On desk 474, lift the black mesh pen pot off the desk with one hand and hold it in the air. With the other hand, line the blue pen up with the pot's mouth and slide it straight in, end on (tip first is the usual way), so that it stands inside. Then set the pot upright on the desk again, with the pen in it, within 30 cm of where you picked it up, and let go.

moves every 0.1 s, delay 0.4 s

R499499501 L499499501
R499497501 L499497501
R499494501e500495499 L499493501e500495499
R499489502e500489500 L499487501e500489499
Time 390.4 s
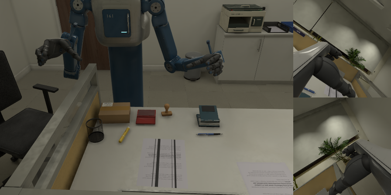C530 R396599512553524419425468442136t521485675i530648677m506649678r482650673l460647646e356677650 L563623542415509449455538581136t521515675i530352677m506351678r482350673l460353646e546677679

R499483502e500483501 L499482502e500483499
R499479502e500480499 L499479502e500480499
R499474501e500478496 L499475501e502478498
R499472501e500477494 L499472501e503478498
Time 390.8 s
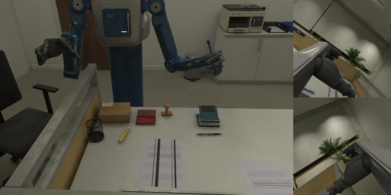C530 R396598512553524419425468442136t521485675i530648677m506649678r482650673l460647646e356676650 L563622542415508449455538581136t521515675i530352677m506351678r482350673l460353646e546676679

R499474501e500477495 L499473501e503478498
R499477501e500479498 L499476501e501479499
R499480502e500479501 L499479501e500479499
R499479502e500479501 L499479501e499479499
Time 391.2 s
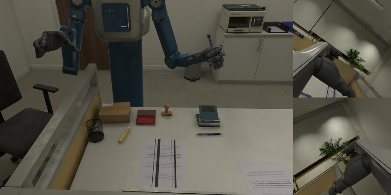C530 R396588512553523419425468442136t521485675i530648677m506649678r482650673l460647646e356668650 L563612542415508449455538581136t521515675i530352677m506351678r482350673l460353646e546668679

R498478501e500479500 L499478502e500479499
R498477501e500479498 L499476502e501479498
R499479501e500479499 L499478501e500479498
R499478502e500479499 L499478501e500479498
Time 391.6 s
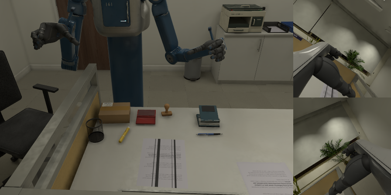C530 R397579512553524419425468442136t521484675i530648677m506649678r482650673l460647646e356659649 L563603542415509449455538581136t521515675i530352677m506351678r482350673l460353646e547659679

R499479501e500479500 L499479501e500479499
R499479501e500479500 L499478501e500479499
R499479501e501479500 L499478501e500479499
R499478502e501479500 L499477502e500479499
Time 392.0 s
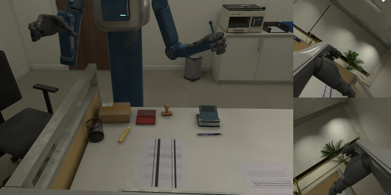C530 R396570512553524419425468442136t521485675i530648677m506649678r482650673l460647646e356650649 L563594542415509449455538581136t521515675i530352677m506351678r482350673l460353646e546650679

R499478502e500479499 L499477502e500479499
R499478502e500479499 L499477502e500479498
R498477501e500479498 L499477501e501479498
R498478501e500479499 L499478501e500479498
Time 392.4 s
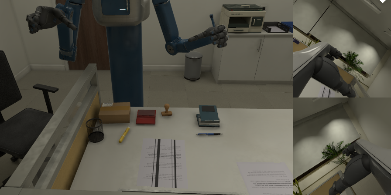C530 R396560512553524419425468442136t521485675i530648677m506649678r482650673l460647646e356641649 L563585542415509449455538581136t521515675i530352677m506351678r482350673l460353646e546641679

R499479501e500479500 L498479501e500479499
R499482502e500479503 L498481501e498479499
R499486502e501482505 L499485502e497481499
R499491502e501489503 L499491502e498489499
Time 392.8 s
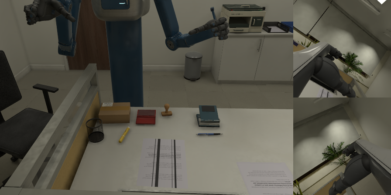C530 R396552512553524419425468442136t521484675i530648677m506649678r482650673l460647646e356632649 L563576542415509449455538581136t521515675i530352677m506351678r482350673l460353646e546631679

hold
hold
hold
L499497501
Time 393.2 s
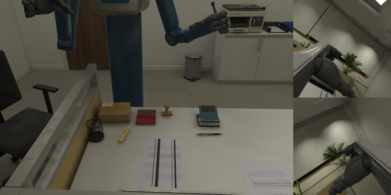C530 R396545512553524419425468442136t521484675i530648677m506649678r482650673l460647646e356623650 L563569542415509449455538581136t521515675i530352677m506351678r482350673l460353646e546623680

hold
hold
Li498500500m500514500r500505501
Li495500500m500549489r500533498l501518507
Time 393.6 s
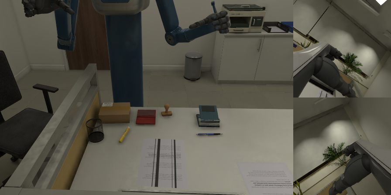C530 R397544512553524419425468442136t521484675i530648677m506649678r482650673l460647646e356622650 L563569542415509449455538581136t521515675i530352677m506351678r482350673l460353646e545622680

Li493500499m502576457r502580471l506560504
Li494500499m503564437r503581436l510586471
Lm504530451r502546431l507564436
Lm501507478r501511461l503525441
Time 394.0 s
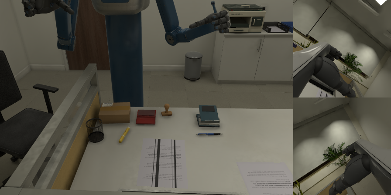C530 R397544512553524419425468442136t521484675i530648677m506649678r482650673l460647646e356622650 L563568542415509449455538581136t521515675i529352677m506362678r482355673l460354646e545622680

Lm500502491r501501489l500499473
Lm500501493r501500497l500499493
Lm500500495r501500497l501500497
Lr500500497l501500497
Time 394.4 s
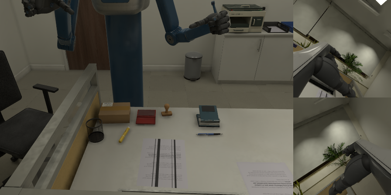C530 R397544512553524419425468442136t521484675i530648677m506649678r482650673l460647646e356622650 L563568542415509449455538581100t521516675i522352676m509437614r485443604l469447602e546622680

Lr500500497
R500502501501499501500t500503501i500497501m500497500r500497500l500498501 L500501500500500499500t500497501i500510502r500499497
R503508499503498504500t500506501i500494501m500493500r500493500l500495503 L501506497501500497500t500494501i500514502
R508517496506497507500t500509501i500491501m500491500r500491500l500494503 L502513493503500494500t500491501i500514501
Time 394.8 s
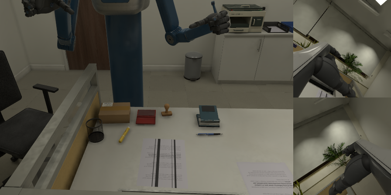C530 R397544512553524419425468442136t521484675i530648677m506649678r482650673l460647646e356622650 L563568542415509449455538581099t521516675i521352676m509438606r486444597l470445586e545622680

R513525494510495510500t500510500i500491500m500490500r500490500l500494503 L504521488505500491500t500490500i500511500
R516530493512494512500t500510500i500491500m500490500r500490500l501494503e473487483 L505526485506501489500t500490500i500510500
R517531492513493513500t500504501i500499500m500499500r500495500l500495502 L505527484506501489500t500490500i500510500
R516531492513493514500t500515501i500493501m500495500r500496500l500495502 L505527485506500488500t500490500i500510500
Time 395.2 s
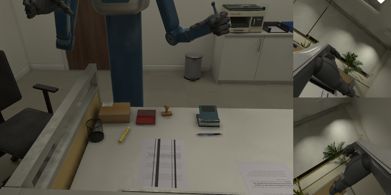C530 R398547512554528421428467439132t521490677i530643678m506644678r482644673l460643648e354621650 L563571541415512449456539581088t522511676i522364678m509438606r486443594l470445585e546622679

R516531492513493514500t500502500i500498500m500497500l500502499 L504527486506500488500t500490500i500510500
R516531493513493513500i500498499l500501500 L505526486506499488500t500489500i500510495
R517532493513493513500t500504500i500498500m500497500l500499501 L504526485506499488500t500489500i500510488
R517532492512493513500t500498500i500500499m500499500e494486472 L504527485506500488500t500490498i501509483
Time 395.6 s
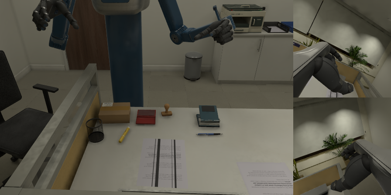C530 R404560509553547430438466429113t522500677i530634678m506635678r482634673l461636651e345617644 L566582535417526451462538585070t522499677i522377678m509438606r486443594l470445585e554619677

R517532491512493514500e496486470 L504527485506500488500t500491493i502509485
R517532491513494514500t500495499i500501500m500501500e501486469 L504527485506500488500t500490485i502509492
R517532492513494513500 L504526485505499488500t500492484i501509497
R517532492512493513500 L504527485505499488500t500496490i500503499
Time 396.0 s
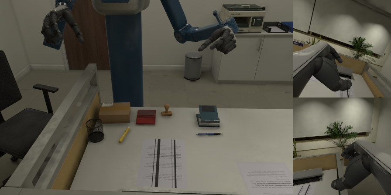C530 R413577506547571448454470417102t521507677i530630678m506630678r482632673l460635652e341612634 L568597527423546456470535589046t522483676i522393668m509438606r486443594l470445585e561616675

R518532492512493514500 L503528486506500488500t501496493i500503500
R518532492510495515500 L503527485506500488500t501493496i500503500
R519533493507496516500 L503527485505499488500t502491497
R519535493505497518500e518493478 L502527485505499488500t500500501i500503499r500500499
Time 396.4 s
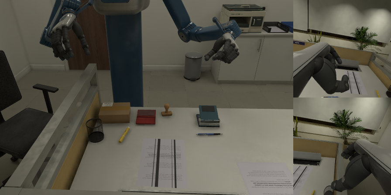C530 R420593503534588466467477408108t521502676i530631678m506631678r482632673l460634652e342607622 L571610521431561461476532592028t522471660i524405657m509438606r486443594l470445585e567613670

R519535494504497518500e520492478 L502527485506500488500t501494498i502509497m500500497r500500496l500500497
R519534494503497518500 L502527485506500488500t500499499i500500499m500499500r499500500l500500499
R519535494503497518500 L501528486505500488500i500499500m500500501r500500501l500500501
R519536494504497518500 L501528485505500488500t500499501i499496502r500500502
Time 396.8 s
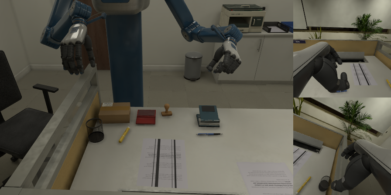C530 R428608500514597481479484404108t521502676i530631678m506631678r482632673l460634652e348603612 L574624514442575468481526595019t524463655i524407657m509438605r486443594l470445585e572610665

R517536493504496518500 L501528485505500488500e497499478
R517537494503496518500 L500528485505499488500
R517538494503497518500e533492483 L499529486505499488500
R517539494504497518500 L498529487505500488500
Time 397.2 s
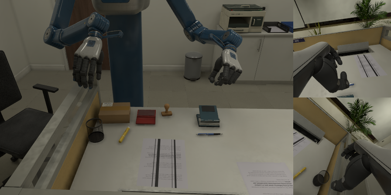C530 R434624497487598486488484402108t521502676i530631678m506631678r482632673l460634652e358600604 L576637508455586476486520597017t524462654i525409656m509438605r486443594l470445584e575608658

R516538494503496517500 L498529487505500488500
R515539495503496517500 L497530486505500488500
R513540495503496517500e544490489 L496530487505500488500
R510541496504496517500e543483485 L494530489505500488500
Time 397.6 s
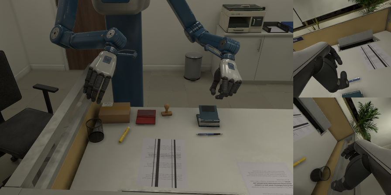C530 R441641494461592491497488401108t521502676i530631678m506631678r482632673l460634652e371598597 L578651501469594484489513599015t524460655i525408657m509438605r486443594l470444585e575607650

R505541496503496517500e543479484 L492530490505500488500
R500536497502496515500e541480487 L490527492504500489500
R494526498502497511500e531485492 L489521496503500491500
R492516500501498506500e520491496 L490513499502500494500
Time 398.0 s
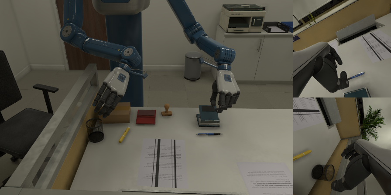C530 R445658492438578493504495400108t521502676i530631678m506631678r482632673l460634652e388594592 L578665496485599493492506599015t524460655i525408657m509438605r486443594l470444585e572606640

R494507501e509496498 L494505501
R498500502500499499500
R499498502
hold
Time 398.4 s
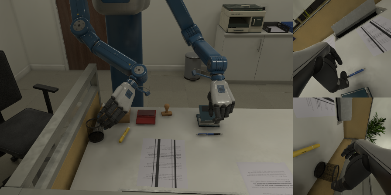C530 R444671490422562493508500400108t521502676i530631678m506631678r482632673l460634652e405586587 L576677493498600500492500600015t524460655i525408657m509438605r486443594l470444585e567607633

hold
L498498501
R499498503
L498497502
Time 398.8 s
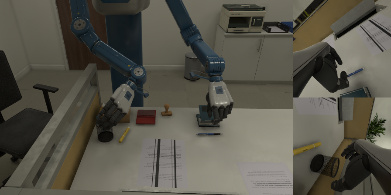C530 R443672490421561493509500400108t521502676i530631678m506631678r482632673l460634652e405585587 L575678493499600500492500600015t524460655i525408657m509438605r486443594l470444585e565608632

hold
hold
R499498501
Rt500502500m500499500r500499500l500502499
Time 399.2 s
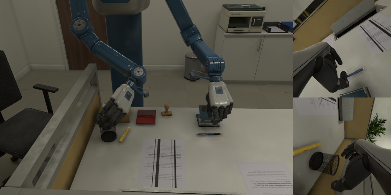C530 R443672490422562493510500400108t521502676i530631678m506631678r482632673l460634652e405586587 L575678493499600500492500600015t524460655i525408657m509438605r486443594l470444585e565608633

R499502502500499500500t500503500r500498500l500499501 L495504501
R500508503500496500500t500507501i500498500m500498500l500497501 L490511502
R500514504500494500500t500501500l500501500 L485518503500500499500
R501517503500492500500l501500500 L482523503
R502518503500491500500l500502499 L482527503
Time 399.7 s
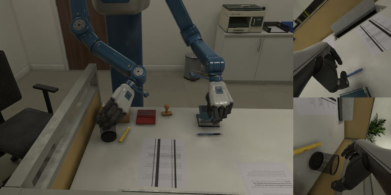C530 R443672490422562492510500400106t521503676i530631678m506631678r482631673l460635652e405586587 L575678493499600500492500600015t524460655i525408657m509438605r486443594l470444585e565608633

R502518504500491499500 L484529503
R501517504500494499500 L488526502
R501514503499497499500l499503499 L491523502
R501510502 L495518501
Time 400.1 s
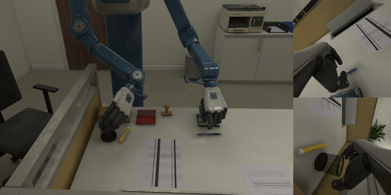C530 R444678491422561485519501402103t521505677i530629678m506629678r482630673l461632653e403588588 L568687494500600501492499600015t524460655i525408657m509438605r486443594l470444585e561610632

R501508502t500502500m500499500r500499500l499501500 L498514502t500498500i500502500
R501506502r500497500 L499509502t500497499i500503499r500500499
R500503502t500507501i500497500m500498500 L499506502t501495498i501505498m500500497r500499497l501500497
Rt500501500i500498500 L499503502t501493497i501506497m500500495r500500496l501499496
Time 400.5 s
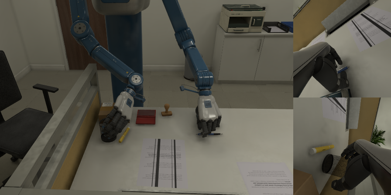C530 R445686491424562479526500403103t521504676i530629678m506629678r482630673l462629654e403591591 L564698494500600501492499600015t524459655i525408657m509438605r486443594l470444585e556612631

R499499501t500499500 Lm500500495r500500496
R499499501 L499501502t500503501i499497502m500500504r500500503l500501503
L499500501t499505503i498494504m500500503r500500503l500500503
Lt499506503i498493505m500500503r500500503l500500503
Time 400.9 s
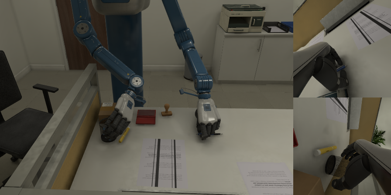C530 R445688491424562479526500403097t522509677i530627678m506628678r482627673l461630654e406591592 L564702494500600500492500600008t525455654i525412655m509438603r486443592l470444583e554612630

L499502502i499494504m500499502l500500501
R499499501 L499505502t500504501i499494503
Lt500503501i499494503
Li498493504
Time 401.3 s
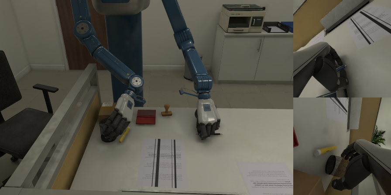C530 R445688491424562479526500404099t521507677i530627678m506627678r482627673l461630654e406591592 L564702494500600500492500600007t525455654i525413655m509439604r486443593l470444584e554612630

L499505502t500503502
Li498492504
Rt500501500m500499500r500499500l500497501 Lt500500502i499495504
Rt500504500i500496500m500495500r500495500l500494501 L500504503t500495501i500502502
Rt500508500i500493500m500492500r500492500l500491501 L500502503i500503502
Rt500510500i500490500m500490500r500490500l500490500 L499502503t500495500i500504501
Rt500511500i500490500m500490500r500490500l500490500 L499502503t500497500i500504501
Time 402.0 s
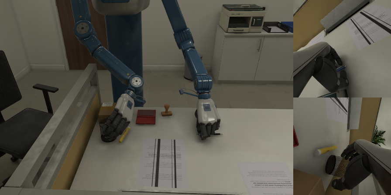C530 R445689491424562479526500404099t521507677i530627678m506627678r482627673l461630654e406591592 L564702493500600499492501600011t524457654i525412655m509438605r486443594l470444585e554612629

Rt500510500i500490500m500490500r500490500l500491500 Li500504501
Rt500503500i500489500m500490500r500495500l500496500 Lt500498500i500504501
Ri500499500m500501500l500501500 Lt500497500i500504501
Rt500509499i500500499m500502499 Lt500496500i500504501
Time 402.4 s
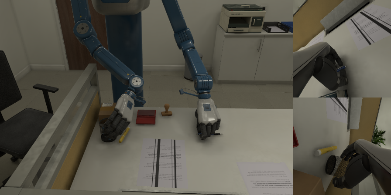C530 R445689491424562479526500404080t521516677i530618678m506617678r482617673l461617655e406591592 L564702493500600500492500600004t524452655i525415656m509438605r486443594l470444585e554612630

Rt501515498i500499499m500502499 Lt500501500i500499501
Rt500512499i500495499m500498499 Lt500498498i500501499m500500498r500500499l501500498
Rt500512499i500491499m500494499r500498500l500498500 Lt501495497i501504498m500501495r500500496l501500496
Rm500493499 Lt501494497i501505498
